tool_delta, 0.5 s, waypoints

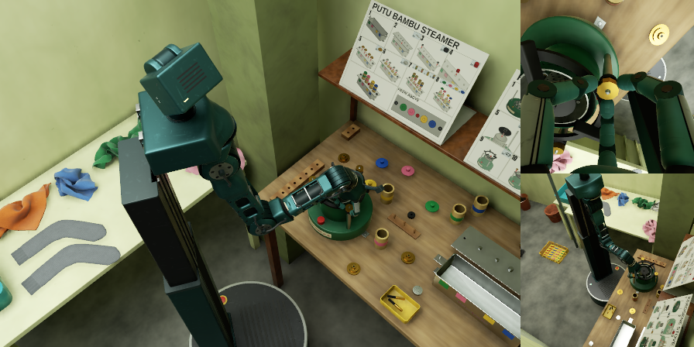R 149 1452 951, 0 100 -1, -68 0 -73, 28, tips 0 -22 150, 19 11 151, -19 11 151. Base. Camera 1648, -8 79 61, 99 11 0

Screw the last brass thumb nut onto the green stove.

R500500501501500401509t500496502i503502501m496502500 B500500500
